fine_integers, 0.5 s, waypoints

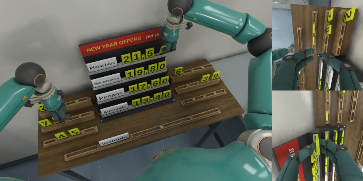R 577 -155 270, 26 -1 -97, -97 1 -26, 3, tips 0 -10 145, 12 10 147, -12 10 146. L 441 317 204, 3 -1 -100, 100 -2 3, 21, tips 0 20 146, 12 -18 146, -12 -18 146. Base. Camera 56 124 803, 54 -14 -83, -31 -95 -4
57709,-15487,27025,-20797,20977,-2872,268,0,-981,14526,1152,970,14660,-1151,1025,14648,44076,31686,20364,22256,21802,187,2137,0,2018,14563,1151,-1816,14614,-1152,-1841,14642,0,0,0

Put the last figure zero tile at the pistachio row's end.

58137,-14154,26825,-20779,20971,-2875,0,0,510,13806,1152,-179,14120,-1151,-113,14197,43103,33889,19364,22450,21981,-8,2177,0,2067,14555,1151,-1892,14592,-1152,-1805,14650,-80,36,-8
